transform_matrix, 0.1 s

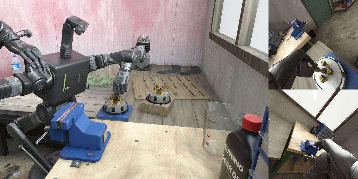R 329 -377 303, 35 0 -94, 94 1 35, 96, tips 15 -12 123, 21 106 124, 4 106 125, -13 107 122, -28 104 102. L 462 -17 107, 0 -2 -100, -20 98 -2, 0, tips 25 -52 118, 16 -55 125, 7 -46 60, -10 -43 54, -22 -43 49. Base. Camera 1056 -907 541, -46 82 -34, 87 50 2
right matrix: -0.005 0.938 0.345 0.329 1.000 0.006 0.000 -0.377 -0.002 0.345 -0.938 0.303; gripper: 0.096; thumb: 0.015 -0.012 0.123; index: 0.021 0.106 0.124; middle: 0.004 0.106 0.125; ring: -0.013 0.107 0.122; little: -0.028 0.104 0.102
left matrix: -0.980 -0.199 0.005 0.462 -0.199 0.980 -0.020 -0.017 -0.001 -0.020 -1.000 0.107; gripper: 0.000; thumb: 0.025 -0.052 0.118; index: 0.016 -0.055 0.125; middle: 0.007 -0.046 0.060; ring: -0.010 -0.043 0.054; little: -0.022 -0.043 0.049
base: 0.000 0.000 0.000

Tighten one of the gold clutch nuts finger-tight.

right matrix: -0.005 0.939 0.345 0.329 1.000 0.006 0.000 -0.378 -0.002 0.345 -0.939 0.303
left matrix: -0.980 -0.199 0.004 0.463 -0.199 0.980 -0.018 -0.017 -0.001 -0.018 -1.000 0.106; thumb: 0.017 -0.041 0.122; index: 0.014 -0.057 0.126; middle: 0.007 -0.045 0.064; ring: -0.010 -0.043 0.057; little: -0.021 -0.042 0.052
